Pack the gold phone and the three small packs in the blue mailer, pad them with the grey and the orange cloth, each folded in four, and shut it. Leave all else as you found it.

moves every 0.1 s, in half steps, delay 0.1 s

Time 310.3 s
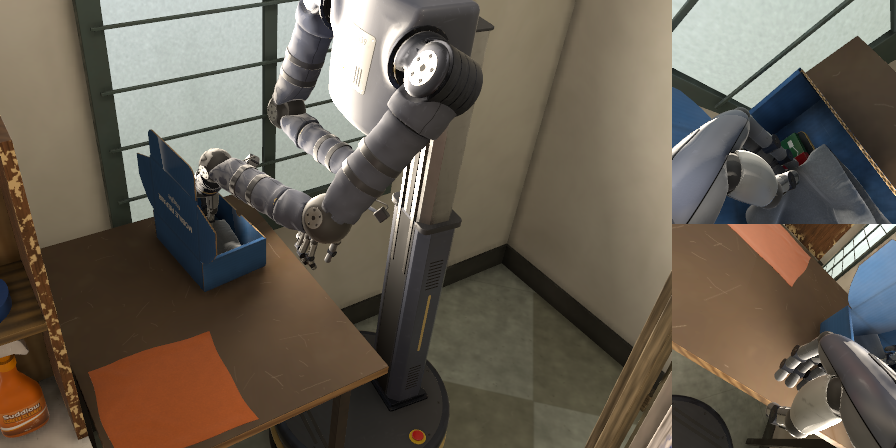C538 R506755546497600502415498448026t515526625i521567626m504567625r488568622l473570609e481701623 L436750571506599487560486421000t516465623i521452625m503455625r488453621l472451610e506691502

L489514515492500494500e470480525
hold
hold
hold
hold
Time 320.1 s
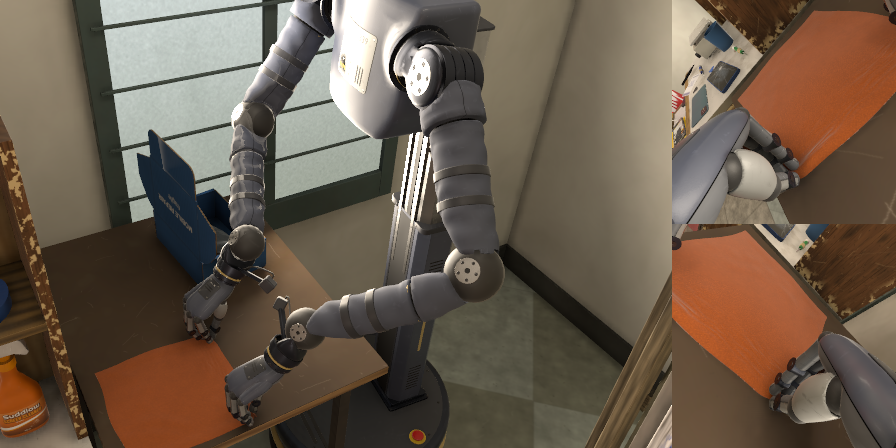C538 R448766494497600501424498435000t513536626i521547624m504550626r488548622l472551609e463688584 L472765450500600497595501531000t514465626i522451625m504452626r487453621l472451610e563676450

Rt502518494i499496498m501495497 Lt501487496i499502500m500503499
Rt504528489i498489496m501492496 Lt502475491i498509497m501506497
Rt505533484i498486493m501490494 Lt504465485i498514493m501509495
R495508502m501490495 L498508495t504465485i498515493
R497498503 L500498496
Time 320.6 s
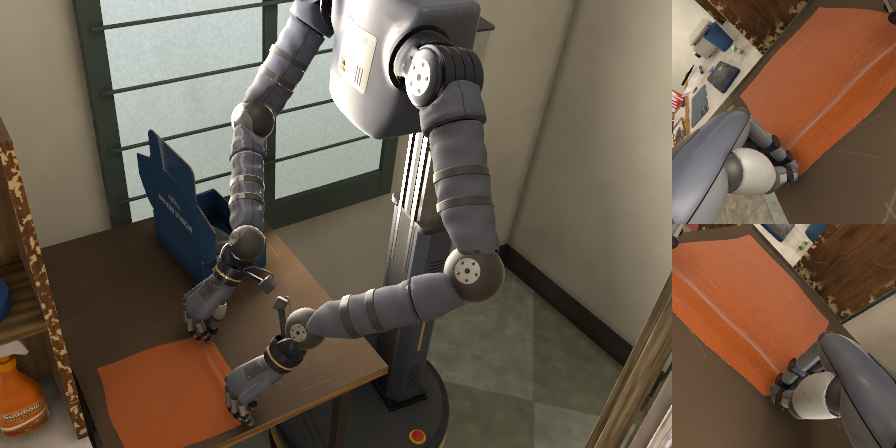C538 R448766493497600501424498435000t514541625i520547625m504549626r488547622l473549609e463688584 L472766450500600497595501531000t514460626i520453624m504452626r487453622l473451610e563676450

R497484503 L500484496
R497474501 L499474497
R499470502 L500470500t505469486
R501470503e485490505 L501470503
R500474500 L502472501
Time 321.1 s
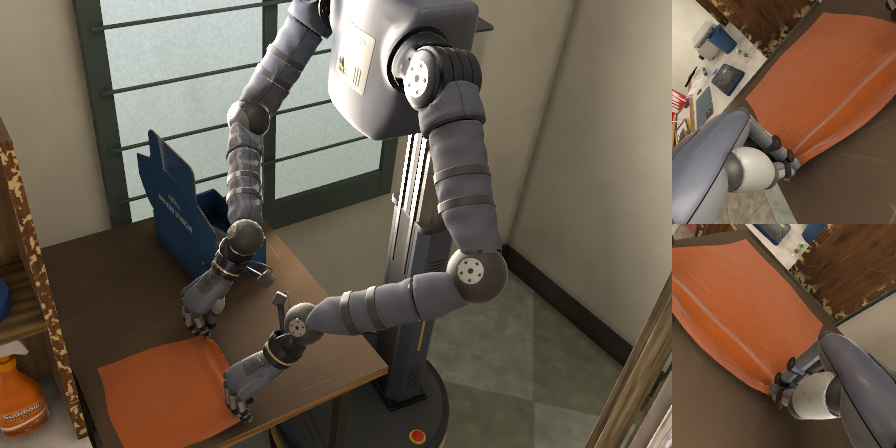C538 R447761494497600501423498436000t514544624i522548625m505550627r488547622l473549609e461688586 L472761449500600497595501531000t514455625i523452625m502452626r487453622l473451610e564673448

R498486499 L500484500
hold
hold
hold
hold
